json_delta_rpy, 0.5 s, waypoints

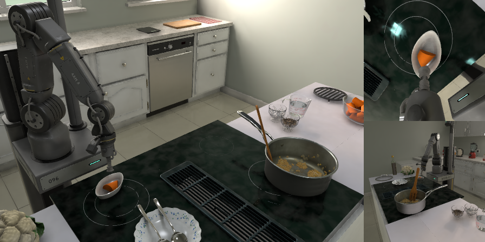R 370 83 73, 28 -11 -95, -62 -78 -9, 40. Base. Camera 1119 -264 713, -65 58 -49, 66 75 2

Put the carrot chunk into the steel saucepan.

{"arm": {"position": {"x": 12.5, "y": -5.8, "z": -42.8}, "rotation": {"roll": -0.3, "pitch": 0.3, "yaw": -0.5}, "grip": 0.00}}
